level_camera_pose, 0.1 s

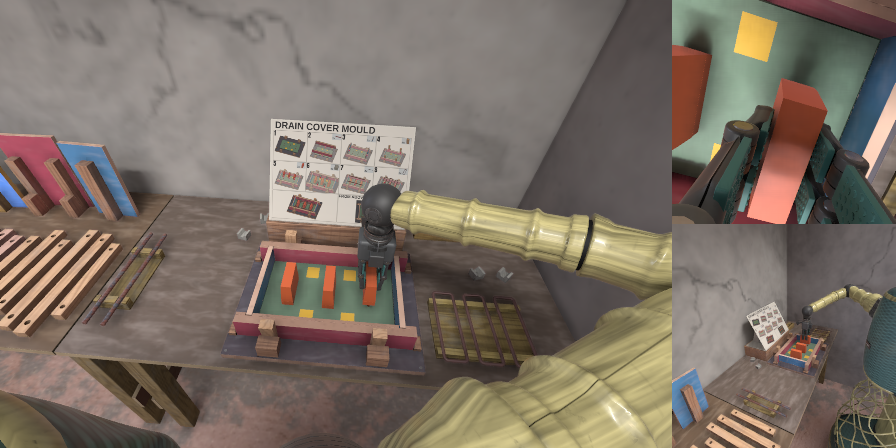R 104 621 496, 0 100 0, 100 0 -8, 28. Base. Camera 1492, 2 67 75, 100 -3 0
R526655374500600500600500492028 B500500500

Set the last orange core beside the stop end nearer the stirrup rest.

R527655374500600500600500492022
